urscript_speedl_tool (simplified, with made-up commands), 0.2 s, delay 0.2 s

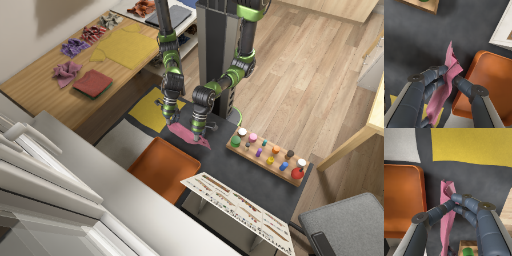R -153 882 575, 0 100 0, 45 0 89, 0, tips 0 5 141, 12 15 145, -12 15 146. L -21 883 486, 0 100 1, -39 1 -92, 0, tips 0 6 146, 12 -8 147, -12 -8 147. Base. Camera 1000, -6 85 52, 100 7 0

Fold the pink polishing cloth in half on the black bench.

right: speedl(in_tool([-0.009, 0.051, 0.056, 0.00, 0.00, 0.00]), a=5)
right: rq_move(255)
right: set_thumb([0.000, 0.000, 0.000])
right: set_index([0.000, 0.000, 0.000])
right: set_middle([0.000, 0.000, 0.000])
left: speedl(in_tool([0.012, -0.051, 0.054, 0.00, 0.00, 0.00]), a=5)
left: rq_move(255)
left: set_thumb([0.000, 0.000, 0.000])
left: set_index([0.000, 0.000, 0.000])
left: set_middle([0.000, 0.000, 0.000])
set_base([0.000, 0.000, 0.00])
